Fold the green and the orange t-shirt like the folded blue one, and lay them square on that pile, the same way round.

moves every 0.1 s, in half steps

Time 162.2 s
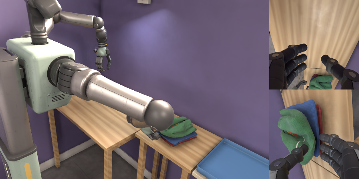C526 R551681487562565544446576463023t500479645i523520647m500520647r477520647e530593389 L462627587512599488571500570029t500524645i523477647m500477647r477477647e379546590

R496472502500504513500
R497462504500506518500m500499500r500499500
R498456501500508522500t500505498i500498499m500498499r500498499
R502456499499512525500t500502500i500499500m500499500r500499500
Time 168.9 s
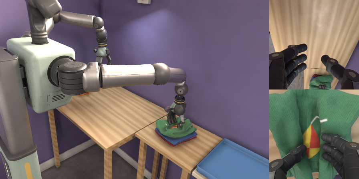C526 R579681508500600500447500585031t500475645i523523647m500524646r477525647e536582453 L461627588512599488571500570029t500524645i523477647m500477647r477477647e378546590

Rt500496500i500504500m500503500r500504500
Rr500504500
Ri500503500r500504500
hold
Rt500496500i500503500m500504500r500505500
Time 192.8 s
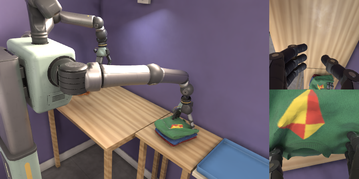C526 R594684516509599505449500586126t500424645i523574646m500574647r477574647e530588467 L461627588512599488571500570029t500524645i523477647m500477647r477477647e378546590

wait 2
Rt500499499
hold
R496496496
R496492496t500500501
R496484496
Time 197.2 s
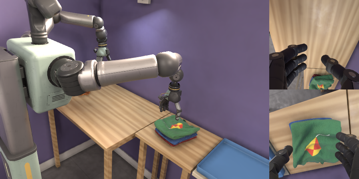C526 R566657498500600500446500584090t500446645i523552647m500553647r477552647e538564433 L461627588512599488571500570029t500524645i523477647m500477647r477477647e379546590

R488534499t500501500r500499500
R487540500500502500500t500503500i500499500m500499500r500498500
R487542500t500507500i500496500m500496500r500496500
R488540499t500499500i500499500m500499500r500499500
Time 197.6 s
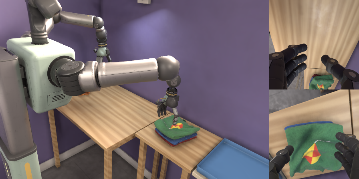C526 R564666498500600500447500585086t500448645i523551647m500552647r477550647e539569434 L461627588512599488571500570029t500524645i523477647m500477647r477477647e379546590

R493534499t500504500i500497500m500497500r500497500
R495528498t500497500i500501500m500501500r500502500
R496526497
R497522499m500501500r500502500
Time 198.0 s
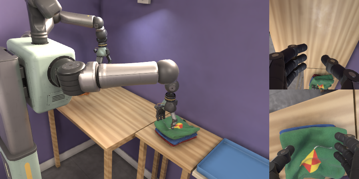C526 R563673498500600500447500585084t500449645i523550647m500551647r477550647e539573434 L461627588512599488571500570029t500524645i523477647m500477647r477477647e379546590

R497522499
R497520499
R497516499e499504512
R497514499
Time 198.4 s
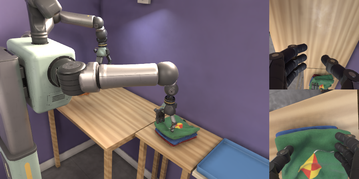C526 R563678498500600500447500585086t500448645i523551647m500551647r477551647e539574435 L461627588512599488571500570029t500524645i523477647m500477647r477477647e379546590

R497512499t500499500i500501500m500501500r500501500
R499510498t500497500i500503500m500502500r500503500
R499506498t500499500i500501500m500501500r500501500
R499504498t500496500i500504500m500504500r500504500
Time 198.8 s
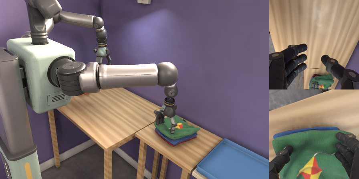C526 R563680498500600500447500585088t500446645i523552647m500552647r477552647e539576436 L461627588512599488571500570029t500524645i523477647m500477647r477477647e378546590

R498504496t500499500i500501500m500501500r500501500
R498504496t500495500i500504500m500505500r500504500
R498504496t500499500i500501500m500501500r500501500
R499502498t500496500i500504500m500504500r500504500
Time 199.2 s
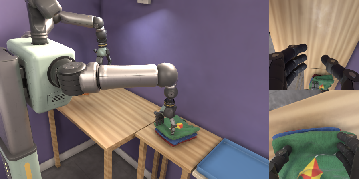C526 R563682498500600500447500585094t500443645i523555647m500555647r477555647e539576436 L461627588512599488571500570029t500524645i523477647m500477647r477477647e378546590

R501502497t500499500i500501500m500501500r500501500
R501502497t500495500i500504500m500504500r500504500
R498502496t500498500i500501500m500501500r500501500
R498504496t500495500i500504500m500504500r500504500
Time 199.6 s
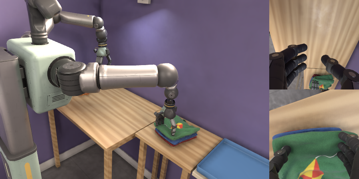C526 R563682498500600500447500585099t500441646i523558647m500558647r477558647e539577436 L461627588512599488571500570029t500524645i523477647m500477647r477477647e379546590

R499504498t500498500i500501500m500501500r500501500
R501504497t500495499i500504500m500505500r500505500
Rt500497499i500501500m500502500r500502500
R498504496t500493499i500505500m500506500r500505500
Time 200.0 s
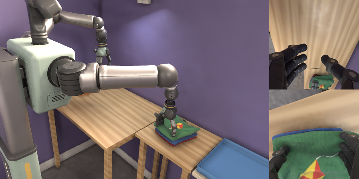C526 R564683497500600500447500585105t500438645i523560647m500561647r477561647e539577436 L461627588512599488571500570029t500524645i523477647m500477647r477477647e379546590

R498504496t500496499i500502499m500503499r500502499
R500504496t500493499i500505500m500507499r500506500
Rt500496499i500502499m500504499r500503499
R499502498t500493499i500506500m500507499r500507500
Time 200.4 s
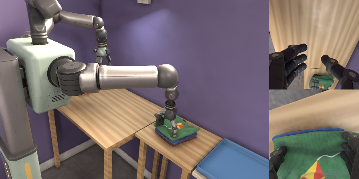C526 R564684497500600500447500585115t500433644i523564647m500566647r477564647e540578436 L461627588512599488571500570029t500524645i523477647m500477647r477477647e379546590

Rt500490498i500509499m500509499r500510499
Rt500490499i500513499m500513498r500513499
Rt500493500i500511499m500511498r500512498
Rt500499501i500506499r500508498
